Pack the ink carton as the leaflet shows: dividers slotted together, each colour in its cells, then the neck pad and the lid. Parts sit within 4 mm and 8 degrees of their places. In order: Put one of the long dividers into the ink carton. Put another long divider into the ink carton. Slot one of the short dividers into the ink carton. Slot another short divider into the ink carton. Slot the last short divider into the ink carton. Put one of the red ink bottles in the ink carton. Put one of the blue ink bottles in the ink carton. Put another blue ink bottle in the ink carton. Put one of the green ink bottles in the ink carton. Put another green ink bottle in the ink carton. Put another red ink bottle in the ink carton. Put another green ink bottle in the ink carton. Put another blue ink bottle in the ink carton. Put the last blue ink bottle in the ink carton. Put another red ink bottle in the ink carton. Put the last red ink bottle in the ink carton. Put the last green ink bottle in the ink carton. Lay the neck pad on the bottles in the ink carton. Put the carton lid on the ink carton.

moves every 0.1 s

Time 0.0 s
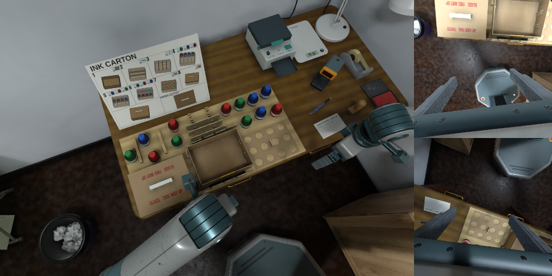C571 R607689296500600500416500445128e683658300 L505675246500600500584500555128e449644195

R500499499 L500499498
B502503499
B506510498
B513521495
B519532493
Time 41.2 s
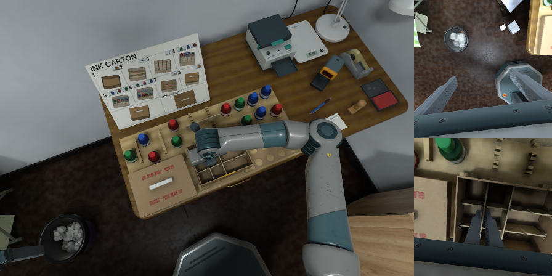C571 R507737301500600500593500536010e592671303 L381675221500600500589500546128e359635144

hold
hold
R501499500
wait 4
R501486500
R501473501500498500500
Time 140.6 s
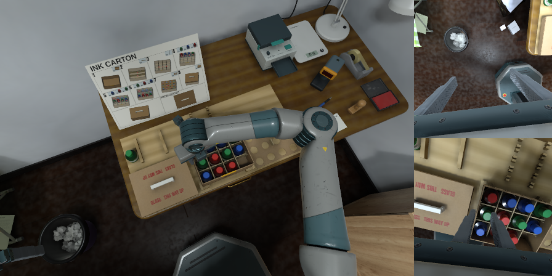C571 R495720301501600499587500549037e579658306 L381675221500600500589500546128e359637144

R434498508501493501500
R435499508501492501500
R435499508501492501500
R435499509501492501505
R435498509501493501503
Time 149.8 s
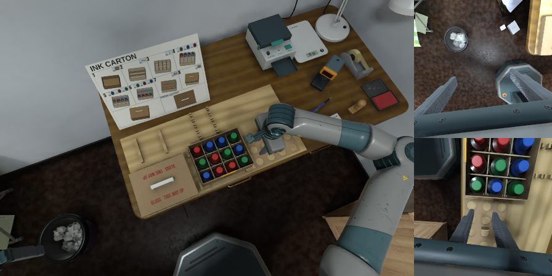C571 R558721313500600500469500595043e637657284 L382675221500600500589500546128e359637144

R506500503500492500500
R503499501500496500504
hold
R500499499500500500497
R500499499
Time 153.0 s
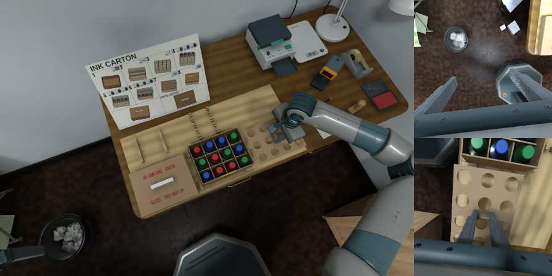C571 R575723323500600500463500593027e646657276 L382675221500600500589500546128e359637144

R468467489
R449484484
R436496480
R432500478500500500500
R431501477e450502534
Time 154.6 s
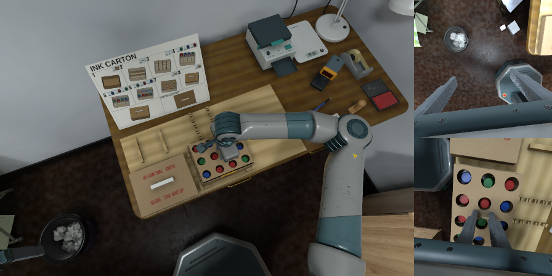C571 R520721307500600500464500593027e605659301 L382675221500600500589500546128e359637144

R499502501504500506500
R500504501504501506500
R501505501
R502505499
R504505498
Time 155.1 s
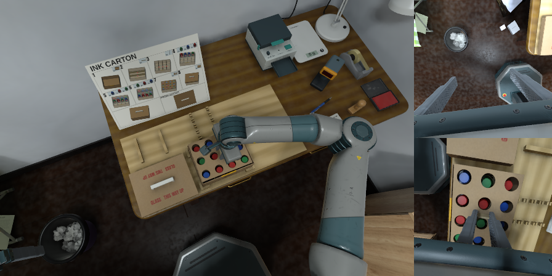C571 R520722307494600504465495593027e609661300 L382675220500600500589500546128e359637144

R504505498499500498500
R503505498498500497500
R501506499497500495500
R500508500497500495500
R499512500
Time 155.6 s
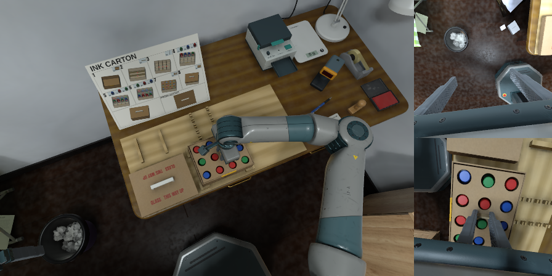C571 R521725307498600501465498593027e606662300 L381675221500600500589500546128e359637144

R499515500
R500517499
R500514500
R500507499
R500504499500499501515
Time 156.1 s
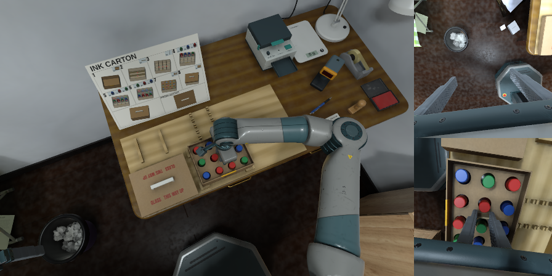C571 R520731307501600500465500594027e605664301 L381675221500600500589500546128e359637144

R501501499500500501509
hold
hold
hold
hold
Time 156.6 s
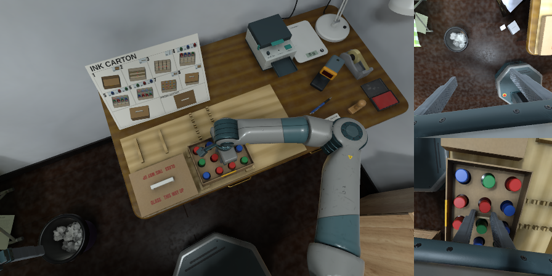C571 R521731307500600500465500594036e605665301 L381675221500600500589500546128e359637144

R500486500
R497473498e495485503
R485466492
R470470484
R454481476
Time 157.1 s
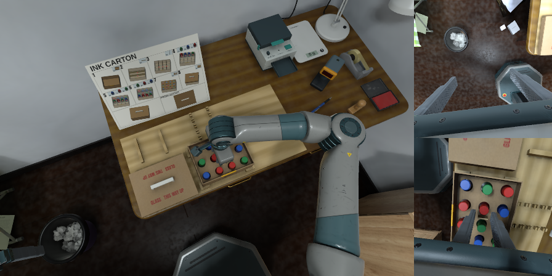C571 R514721304500600500465500594036e601660302 L382675220500600500589500547128e359637144

R444490473500499500500
R439496470
R438498469
R438498468e430498504
R438499468
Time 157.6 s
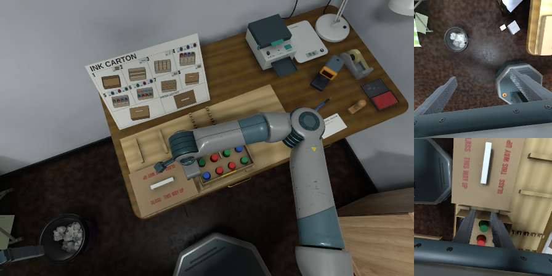C571 R491720293500600500464500593036e574660307 L381675221500600500589500546128e359637144

R438500469
R441502470
R450503474500499500500
R462503480
R478502488
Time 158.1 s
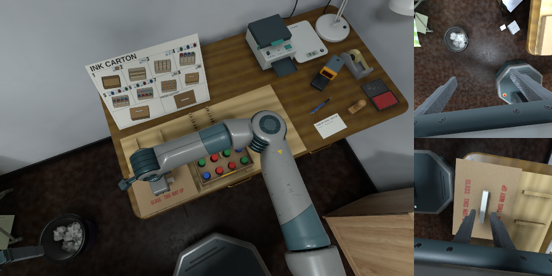C571 R466721281501600500463500593036e548660304 L381675220500600500589500546128e359637144

hold
R498500499
hold
R501499500500500501500
hold
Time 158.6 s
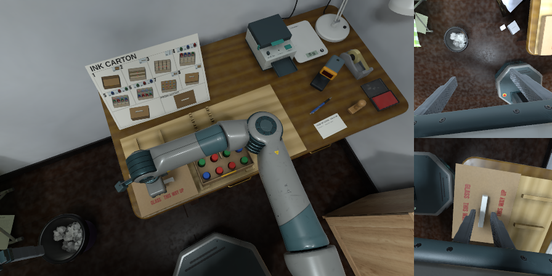C571 R465721280501600500463500593036e546660303 L381675221500600500589500546128e359637144

R502502499
R502508499
R502514499
R502519500
R501519500
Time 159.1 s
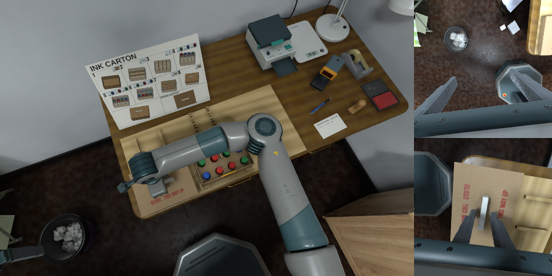C571 R465726280500600500463500593036e546662303 L381675220500600500589500546128e359637144

R501517500
R501511499
hold
hold
hold
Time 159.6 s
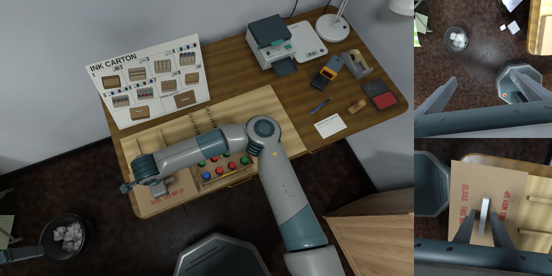C571 R465730280500600500463500593036e546665303 L381675220500600500589500546128e359637144

R501500500500500500464
hold
hold
hold
R501492500
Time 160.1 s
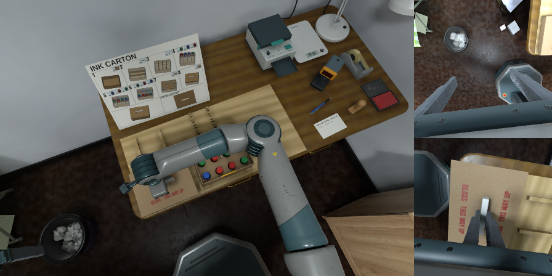C571 R465730280500600500463500593013e546666303 L381675220500600500589500546128e359637144

R501480500
R503466501
R507455502
R517454507
R531461513
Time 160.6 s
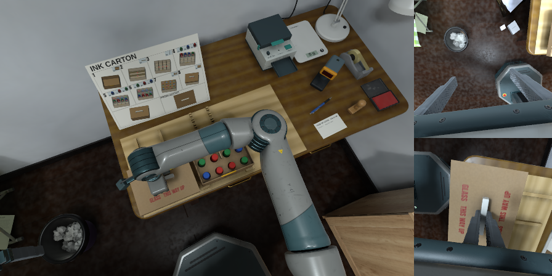C571 R467717281500600500463500593013e548658304 L381675220500600500589500546128e359637144

R544474520499500500500
R554486525
R559495527
R561500528
R561501529
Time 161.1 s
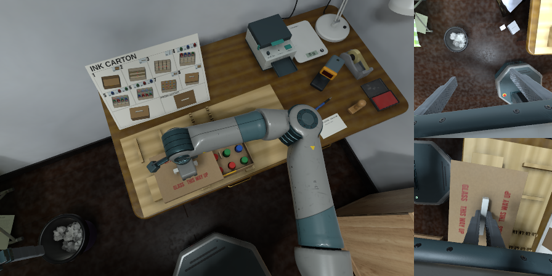C571 R490711292500600500463500593013e571655307 L381675221500600500589500546128e359637144

R561500529
R561501528e562498493
R561503528
R555505525
R544505520500501500500
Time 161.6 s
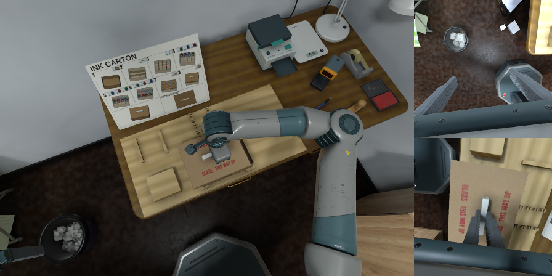C571 R515712304500600499463501593013e597656303 L381675220500600500589500546128e359638144

R530504513
R516502507
hold
hold
hold
hold
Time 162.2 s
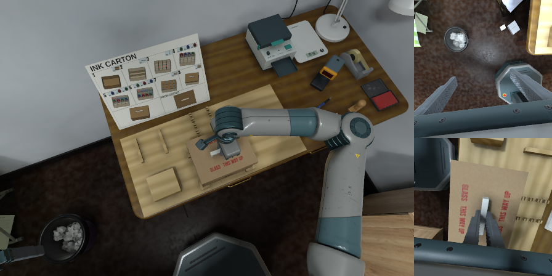C571 R520713307500600499464501593013e605656301 L381675221500600500589500546128e359638144

R503501497502500503500
R504502496504500506500
R504503496
R502504498
R499504500
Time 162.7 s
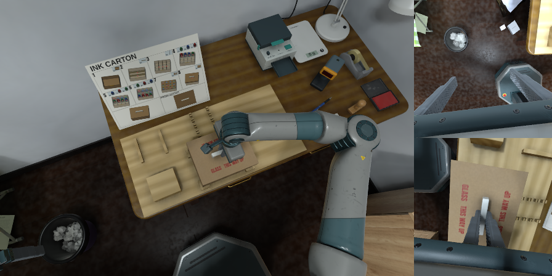C571 R521714306495600503464495593013e609657300 L382675221500600500589500546128e359638144

R497505501
R497505501499500499500
R498505501499500497500
R499506500498500496500
R499507500498500496500
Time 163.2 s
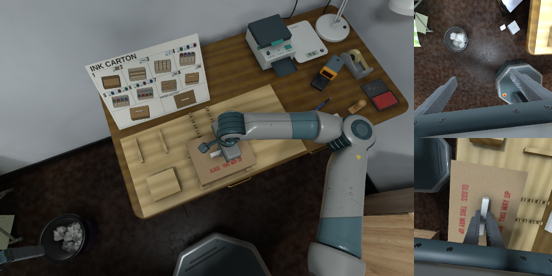C571 R520717306497600501464498593013e606659301 L382675221500600500589500546128e359638145

R501511499498500497500
R502513499
R502513499
R501510499
R500506499
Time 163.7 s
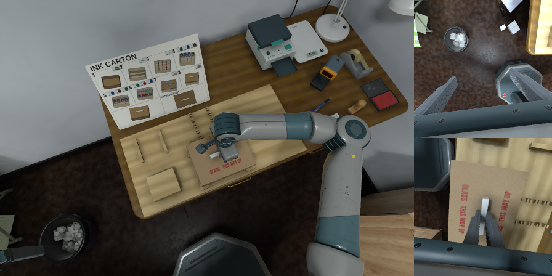C571 R520722306500600500464500593013e605661301 L381675221500600500589500546128e359638144

R500503499500500500517
hold
hold
hold
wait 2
R501486500500500500504
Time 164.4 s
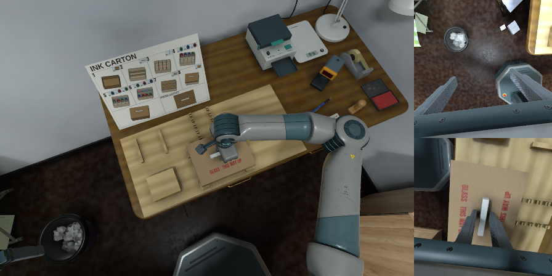C571 R520723306500600500464501593030e605661301 L381675221500600500589500546128e359638144

R501472500500500500513
R501454500
R501444499501500500518
R501437499e493469502
R500437499500500500509e494465501
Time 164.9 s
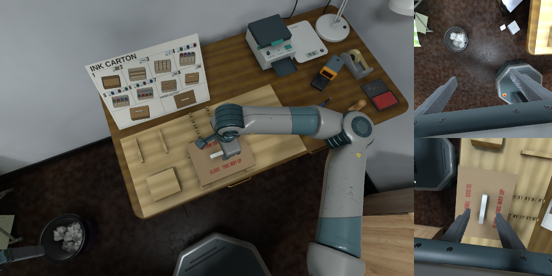C571 R520706306500600500464500593061e604653302 L381675221500600500589500546128e359638144

R500447499e493465500
R501460499e497467498
R501476499
hold
R501496499
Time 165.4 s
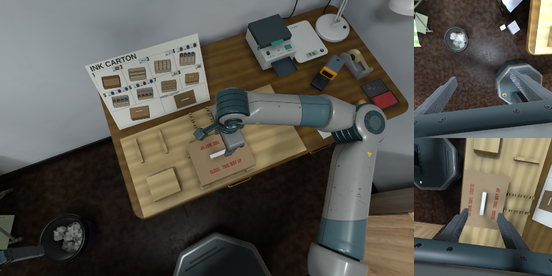C571 R520690306500600500464500593070e603641301 L381675220500600500589500546128e359638144

hold
hold
hold
hold
hold
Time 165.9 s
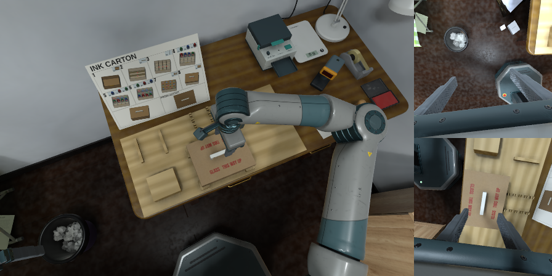C571 R520689306500600500464500593070e603641301 L381675221500600500589500546128e359638144

hold
hold
hold
hold
hold
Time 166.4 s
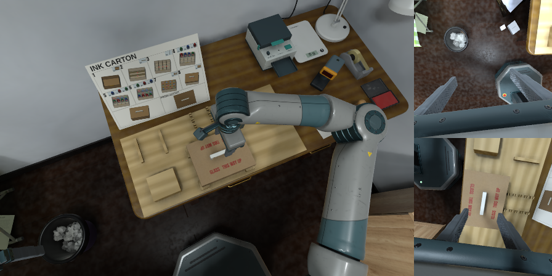C571 R520690306500600500464500593070e603641301 L381675221500600500589500546128e359638144

done
